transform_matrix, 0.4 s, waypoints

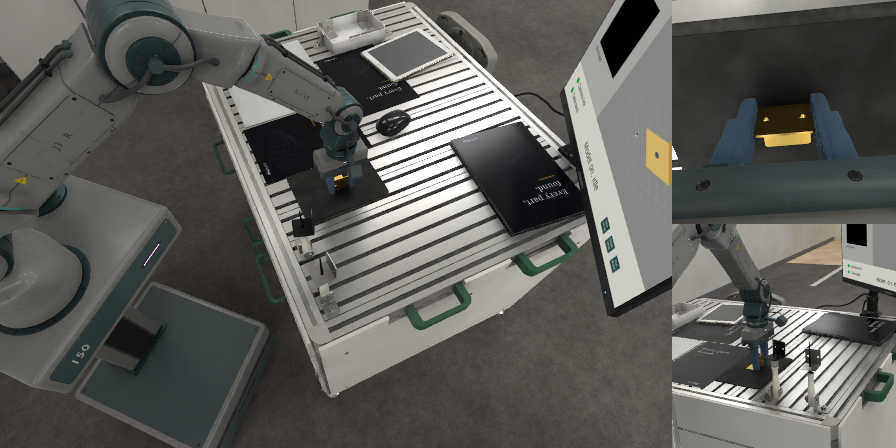R 438 467 26, 0 -1 -100, -71 -71 1, 39. Camera 633 -35 723, -20 48 -85, 94 35 -2
matrix: 0.705 -0.709 -0.004 0.438 -0.709 -0.705 -0.006 0.467 0.002 0.007 -1.000 0.026; gripper: 0.039

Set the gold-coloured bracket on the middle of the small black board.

matrix: 0.707 -0.708 -0.006 0.438 -0.708 -0.707 -0.005 0.466 0.000 0.008 -1.000 0.021; gripper: 0.029
